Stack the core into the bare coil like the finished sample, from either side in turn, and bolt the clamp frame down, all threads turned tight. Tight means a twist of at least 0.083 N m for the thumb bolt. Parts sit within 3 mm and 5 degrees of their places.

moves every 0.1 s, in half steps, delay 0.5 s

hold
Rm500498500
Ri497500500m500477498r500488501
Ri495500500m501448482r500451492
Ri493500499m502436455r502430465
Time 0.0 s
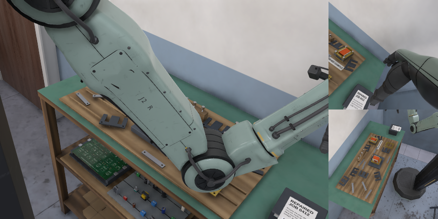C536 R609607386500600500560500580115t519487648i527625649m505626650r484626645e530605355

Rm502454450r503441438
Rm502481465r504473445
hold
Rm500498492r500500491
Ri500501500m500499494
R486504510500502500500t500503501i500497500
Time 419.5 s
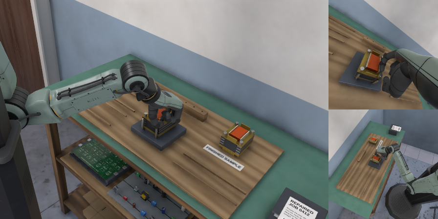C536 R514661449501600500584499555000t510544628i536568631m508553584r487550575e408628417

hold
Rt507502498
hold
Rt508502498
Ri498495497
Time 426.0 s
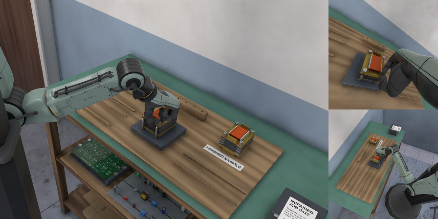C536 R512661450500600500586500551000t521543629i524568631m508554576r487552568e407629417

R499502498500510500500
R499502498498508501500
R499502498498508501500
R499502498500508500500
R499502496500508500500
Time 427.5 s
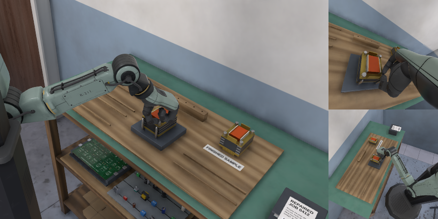C536 R511661450500600500595500531000t520543629i524568631m508554576r487552568e404629417

R499502498501508502500
R499502498500504500500
hold
hold
Rt504512494i502489494
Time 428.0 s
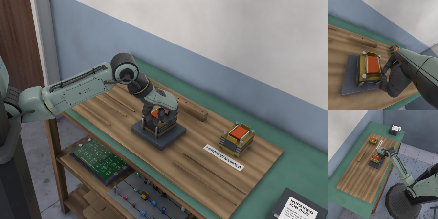C536 R511661450501600500597499524000t520543629i525568631m508554576r487552568e403629417

Rt501504498i500497498
Rt500499500i500501500
hold
Rt500498500i500501500
Rt500498500i500502500
Rt500496500i500504500
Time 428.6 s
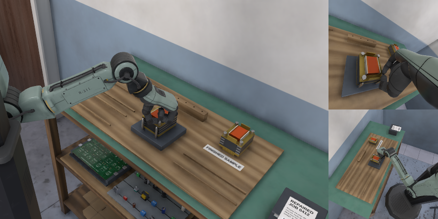C536 R511661450500600500598500520000t520543629i525568631m508554576r487552568e403629417

Rt501493500i499508500m500499504r500498504
Rt502491501i499510499m500498508r500497507
Rm500498509r500497508
Rt501497500i499504500m499500507r500499507
Rt501499499m499500505r500500505
Rm500501504
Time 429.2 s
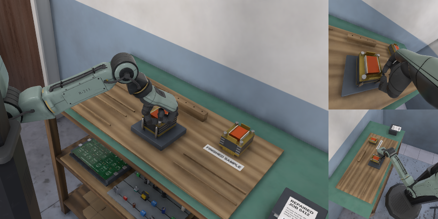C536 R511661450500600500598500520003t520541629i525571631m508554576r487552568e403629417

Rr500500502
hold
hold
hold
hold
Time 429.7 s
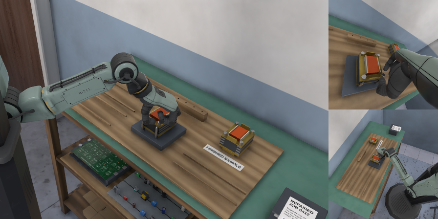C536 R511661450500600500598500520015t522532629i523581631m508552587r487548578e403629417

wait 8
R500500500500486500500
R500500500500472500500
R502500499500470500500
R502498499500468500500
R500498500500468500500
R500500500500468500500
R500500500500470500500
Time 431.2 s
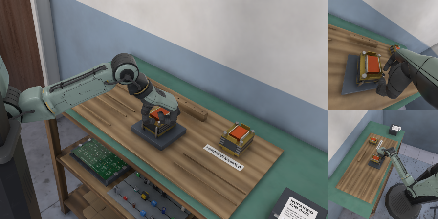C536 R511661450500600500596500528016t522532628i523581631m508553590r487548580e404629417

R502500499500470500500
R502500499500468500500
R501500502501468502500
R501500502501470502500
R500500500500472500500
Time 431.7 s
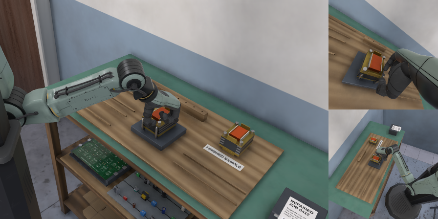C536 R512661450500600500583500556016t522532628i523581631m508553590r487548580e407629417

R500500500502482499500
R500500500
R498500501i500499499
hold
R498500501498500501500t500501500i500498500
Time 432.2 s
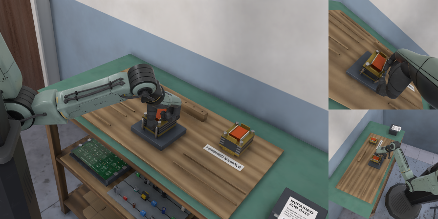C536 R512661450500600500563500578016t522532628i523581631m508553590r487548580e414628416

Rt500505500i500496500
hold
Ri501495500
Ri501496500
Rt500501500i501496500
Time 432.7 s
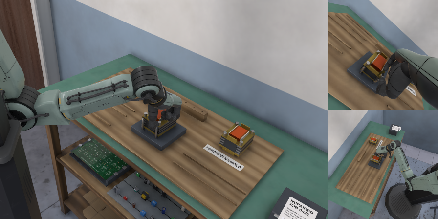C536 R512661450500600501559499581016t522532628i523580630m508553590r487548580e415627416

Rt500502500i500496500
Rt500502500i500496500
Rt500503500i500496501
R500500500i501496501
Rt500503500i501496500
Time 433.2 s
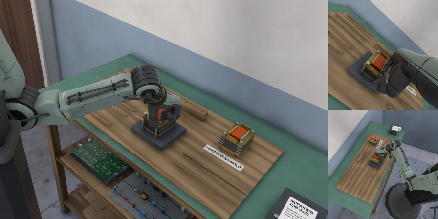C536 R512661450500600500559500581008t522537628i524575630m508553590r487548580e416627416

Rt500504500i501495500
Rt500504500i500495500
Rt500504500i499500500
R500502500t500502498i500497498
Rt501508495i502491495m500500497r500500497
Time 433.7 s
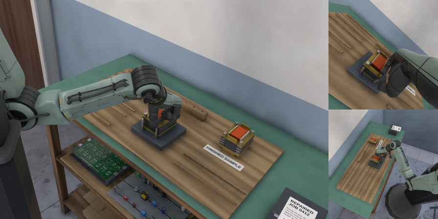C536 R512661450500600500559500581002t522540629i524570631m508553590r487548580e416627416

Rt502514492i503486492m500499496r500500496
R500500500t502516492i503485491
Rt502517491i503484490m500500496r500500497
Rm500500496r500500497
R500500500m500500496r500500497
Rt502515492i503485492m500500496r500501497
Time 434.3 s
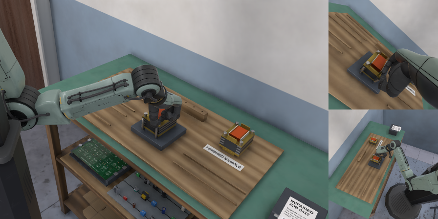C536 R512661450500600500559500581000t522543629i524568631m508553590r487548580e416627416

Rt502513493i503487493m500500496r500501497
Rt501511494i502489494m500500496r500501497
R500500500t501510494i501490494m500500497r500501497
Rt500511494i500489494m500501498r500501497
Rt501513493i502488493m500501498r500501498
